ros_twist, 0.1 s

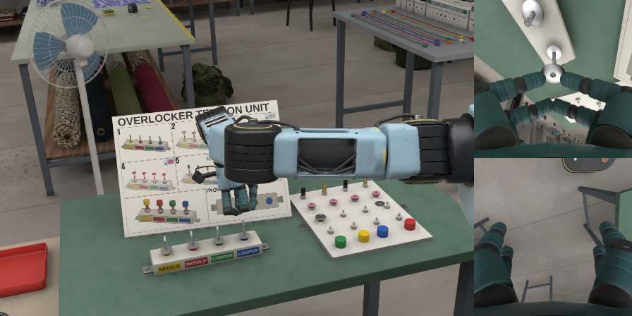R 361 -307 279, 0 0 -100, 0 100 0, 112, tips 19 -66 131, 19 66 131, -19 66 131, -19 -66 131. L 327 535 103, -4 -27 -96, 99 -17 1, 14, tips 19 15 109, 19 -15 109, -19 -6 108, -19 6 108. Base. Camera -801 492 770, 90 5 -42, 3 -100 -5

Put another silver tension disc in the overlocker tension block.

right_twist: {linear: {x: 0.000, y: 0.000, z: 0.000}, angular: {x: 0.00, y: 0.00, z: 0.00}}
right_gripper: {position: 0.112}
right_thumb: {thumb_x: 0.000, thumb_y: 0.000, thumb_z: 0.000}
right_index: {index_x: 0.000, index_y: 0.000, index_z: 0.000}
right_middle: {middle_x: 0.000, middle_y: 0.000, middle_z: 0.000}
right_ring: {ring_x: 0.000, ring_y: 0.000, ring_z: 0.000}
left_twist: {linear: {x: -0.020, y: 0.104, z: -0.003}, angular: {x: 0.12, y: 0.05, z: 0.68}}
left_gripper: {position: 0.000}
left_thumb: {thumb_x: 0.000, thumb_y: -0.009, thumb_z: -0.004}
left_index: {index_x: 0.000, index_y: 0.011, index_z: -0.009}
left_middle: {middle_x: 0.000, middle_y: 0.013, middle_z: -0.012}
left_ring: {ring_x: 0.000, ring_y: 0.000, ring_z: 0.000}
cmd_vel: {linear: {x: 0.000, y: 0.000}, angular: {z: 0.00}}
